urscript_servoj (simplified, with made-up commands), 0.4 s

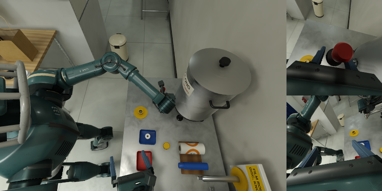R joints 53 47 -24 109 -54 89 -22, 377 -134 292, -21 86 -46, 95 7 -30, 110. L joints 105 7 -118 63 -97 102 129, 585 183 160, 12 66 -74, 99 -17 0, 56. Torso joints 335. Base. Camera 421 -180 839, 8 48 -87, 99 -14 1
right: servoj([0.9269, 0.8258, -0.4177, 1.9011, -0.9415, 1.5586, -0.3913])
right: rq_move(0)
left: servoj([1.8337, 0.1306, -2.0519, 1.0910, -1.6894, 1.7845, 2.2480])
left: rq_move(125)
set_torso([0.335])
set_base([0.000, 0.000, 0.0000])

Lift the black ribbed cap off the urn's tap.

left: servoj([1.8950, 0.2477, -2.0590, 1.3548, -1.7986, 1.6280, 2.1218])
left: rq_move(123)
set_base([0.000, 0.000, -0.0002])
